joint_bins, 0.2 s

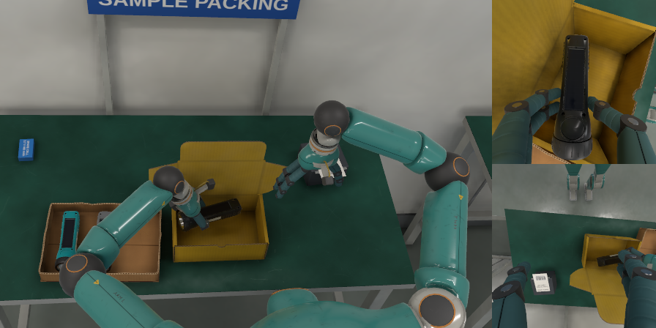R joints 101 52 -53 101 104 -110 -15, 426 -111 1123, 1 0 -100, 0 100 0, 126, tips 0 -75 146, 12 74 147, -12 74 147. L joints 70 50 -57 89 -95 67 -121, 541 106 877, 13 -41 -90, -98 -20 -5, 34, tips 0 26 145, 12 -26 147, -12 -25 147. Torso joints 471. Base. Camera -315 347 2250, 57 -23 -79, -23 -97 11

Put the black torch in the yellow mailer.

128 128 128 128 128 128 128 255 128 128 128 128 128 128 128 128 128 123 121 125 117 124 121 121 39 128 128 128 128 128 128 128 128 128 128 128 128 128
